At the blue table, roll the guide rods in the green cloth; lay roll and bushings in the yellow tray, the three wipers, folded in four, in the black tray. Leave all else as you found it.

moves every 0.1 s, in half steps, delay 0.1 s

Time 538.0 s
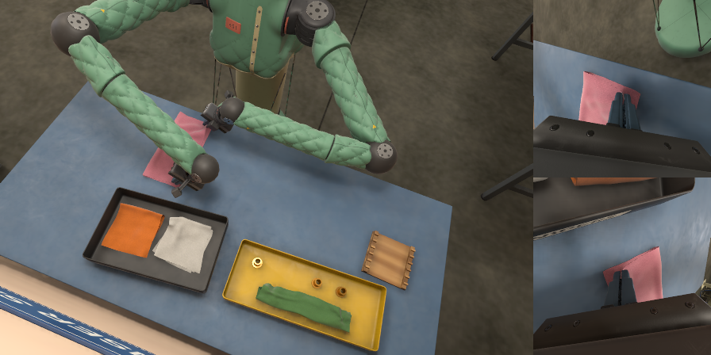C563 R444771377446582519422443527002e385673442 L465771439451582531578557473002e613730392

hold
R498498502500500500514 L500498504502500500514
hold
L498498502
hold
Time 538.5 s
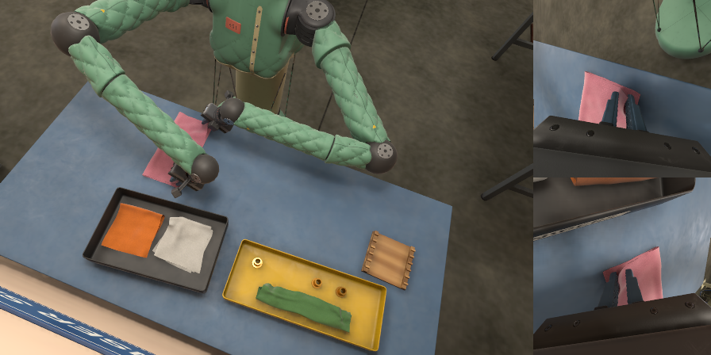C563 R444771377446582519422443526016e385673442 L465771439451581532578557474016e613730392

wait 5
R502494502 L502496502
R506492500 L506492500
R512486494 L514486498
R518480490 L520480496
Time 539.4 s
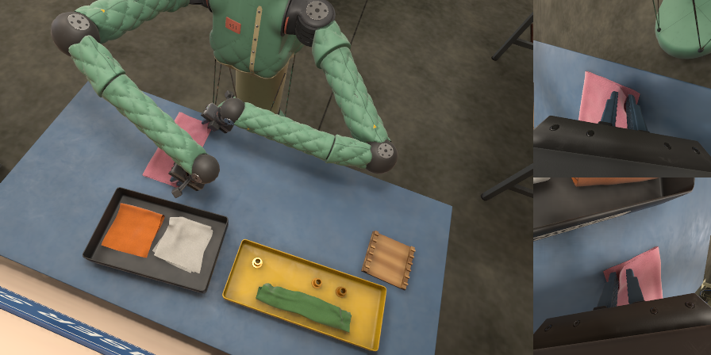C563 R444770377446582519422443526016e385673442 L466770439451581532578557474016e614730392

R528474488 L528474494e534484512
R536470486 L534470490e542476515
R540464483 L538464486
R536460486498502498500 L540462487498502500500
